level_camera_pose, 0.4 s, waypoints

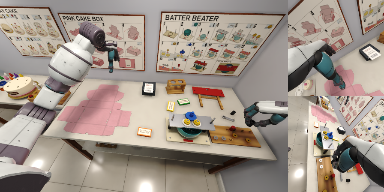R 547 496 288, 1 100 1, -75 0 66, 11, tips 22 41 152, 34 74 155, 9 71 154. L -199 401 666, 0 100 0, -12 0 -99, 119, tips 21 13 152, 30 -130 154, 6 -130 154. Base. Camera 749, 0 73 68, 100 0 0
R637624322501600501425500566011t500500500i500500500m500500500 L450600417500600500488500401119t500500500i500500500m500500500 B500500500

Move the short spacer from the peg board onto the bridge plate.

R601622331501600501411500547000t500511497i499494498m500496498
